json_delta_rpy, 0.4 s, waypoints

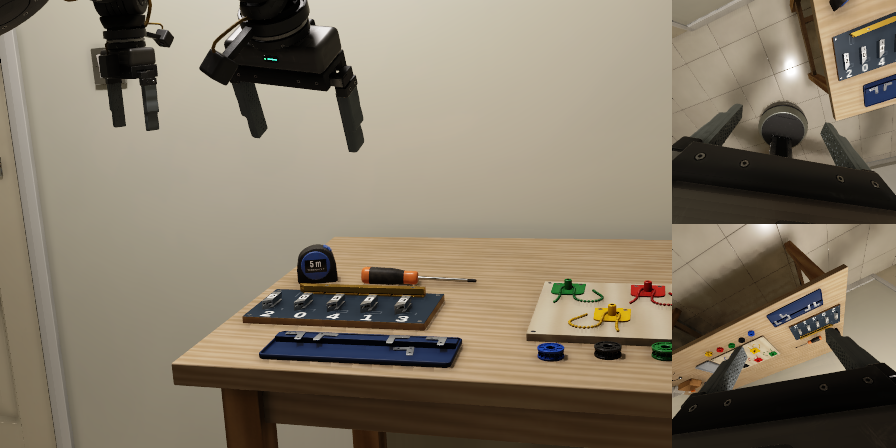R 505 -497 355, 40 29 -87, -39 91 12, 110. L 619 134 323, 0 0 -100, 0 -100 0, 110. Camera -90 -1304 476, 60 77 -22, 78 -62 -7

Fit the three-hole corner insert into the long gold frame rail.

{"right": {"position": {"x": -0.2, "y": -36.4, "z": -17.4}, "rotation": {"roll": 1.3, "pitch": -23.8, "yaw": 15.3}}, "left": {"position": {"x": 0.1, "y": 0.0, "z": -0.3}}}
